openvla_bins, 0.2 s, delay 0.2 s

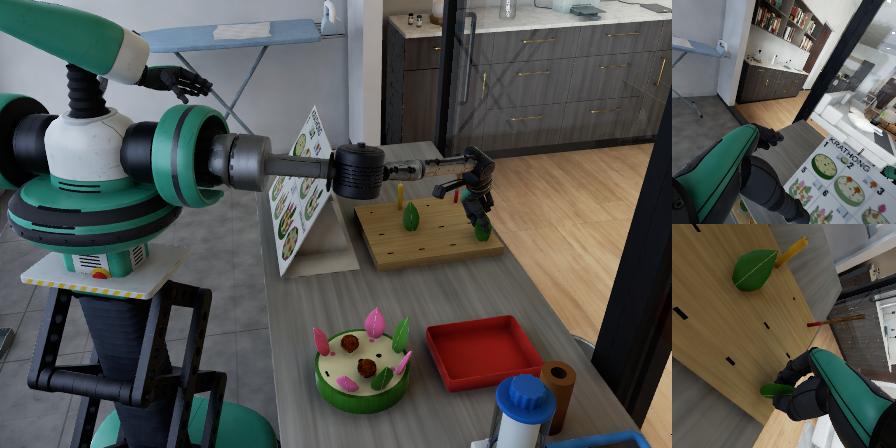R 367 6 1467, 44 84 32, -17 -27 95, 4, tips 15 36 125, 24 56 125, 7 54 126, -10 40 66, -22 39 59. L -371 -349 1565, 82 58 1, -34 50 -80, 96, tips 15 12 123, 21 -106 124, 4 -106 125, -13 -107 122, -28 -104 102. Base. Camera 867, -3 -84 -54

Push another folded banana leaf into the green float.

128 120 123 128 128 128 0 129 131 128 127 130 127 128 125 127 128 128 128 128 128 128 128 128 128 128 128 128 255 128 128 128 128 128 128 128 128 128 128 128 128 128 128 128 128 128 128
